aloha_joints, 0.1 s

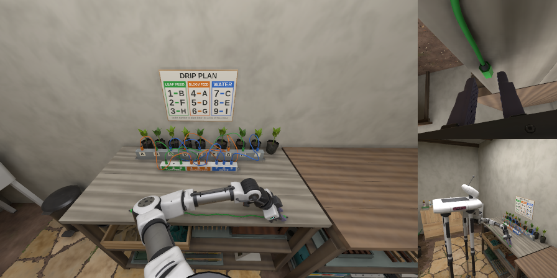R joints -43 67 99 127 -75 -53 -169, 568 -309 832, -3 -70 -71, 100 -5 0, 27. Torso joints 625. Base. Head 0 34. Camera 258 0 1435, 83 0 -57, 0 -100 0
[-0.756, 1.177, 1.722, 2.211, -1.306, -0.921, -2.944, 0.24, 0.625, 0.000, 0.000, 0.000, 0.001, 0.601]

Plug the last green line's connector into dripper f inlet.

[-0.752, 1.157, 1.744, 2.194, -1.279, -0.910, -2.937, 0.24, 0.625, 0.000, 0.000, 0.000, 0.003, 0.602]
